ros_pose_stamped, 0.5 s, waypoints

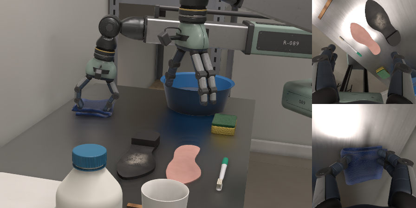R 688 -531 31, 16 -9 -98, 86 -48 18, 60, tips 0 -38 145, 12 39 146, -12 39 146. L 658 -103 190, 0 0 -100, 0 -100 0, 126, tips 0 75 145, 12 -74 147, -12 -74 147. Camera 1251 701 462, -51 -81 -30, -85 52 4
right_pose: {position: {x: 0.6881, y: -0.5307, z: 0.0307}, orientation: {x: 0.860, y: 0.502, z: 0.047, w: 0.079}}
right_gripper: {position: 0.0601}
right_thumb: {thumb_x: 0.0000, thumb_y: -0.0384, thumb_z: 0.1448}
right_index: {index_x: 0.0115, index_y: 0.0389, index_z: 0.1462}
right_middle: {middle_x: -0.0115, middle_y: 0.0386, middle_z: 0.1464}
left_pose: {position: {x: 0.6584, y: -0.1035, z: 0.1901}, orientation: {x: 1.000, y: -0.001, z: 0.000, w: 0.000}}
left_gripper: {position: 0.1261}
left_thumb: {thumb_x: 0.0000, thumb_y: 0.0752, thumb_z: 0.1454}
left_index: {index_x: 0.0115, index_y: -0.0741, index_z: 0.1465}
left_middle: {middle_x: -0.0115, middle_y: -0.0741, middle_z: 0.1465}

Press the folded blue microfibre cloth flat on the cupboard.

right_pose: {position: {x: 0.6880, y: -0.5314, z: 0.0592}, orientation: {x: 0.859, y: 0.502, z: 0.051, w: 0.086}}
right_gripper: {position: 0.0649}
right_thumb: {thumb_x: 0.0000, thumb_y: -0.0427, thumb_z: 0.1460}
right_index: {index_x: 0.0115, index_y: 0.0392, index_z: 0.1462}
right_middle: {middle_x: -0.0115, middle_y: 0.0389, middle_z: 0.1464}
left_pose: {position: {x: 0.6591, y: -0.1039, z: 0.1898}, orientation: {x: 1.000, y: -0.001, z: 0.000, w: 0.000}}
